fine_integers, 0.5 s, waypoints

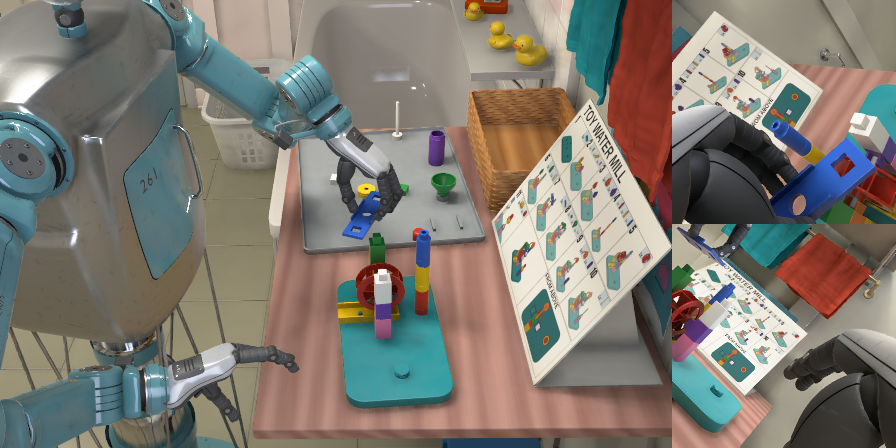R 310 -206 99, 60 30 -74, 66 34 67, 96, tips 15 -12 123, 21 106 124, 4 106 125. L 417 102 200, 0 -1 -100, -98 21 0, 29, tips 15 -25 124, 21 -69 125, 4 -70 125. Base. Camera 578 -925 930, -16 79 -59, 98 18 -4
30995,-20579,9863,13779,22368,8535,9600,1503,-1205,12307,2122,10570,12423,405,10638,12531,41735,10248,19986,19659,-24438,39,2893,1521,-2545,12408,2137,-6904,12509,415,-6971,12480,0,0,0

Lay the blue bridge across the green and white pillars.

30992,-20577,9861,13775,22371,8541,9600,1500,-1198,12309,2123,10560,12426,403,10630,12534,44451,5424,17634,24448,-19724,-13,1447,1698,-4250,11983,2088,-5764,12222,422,-6435,12303,13,-3,0
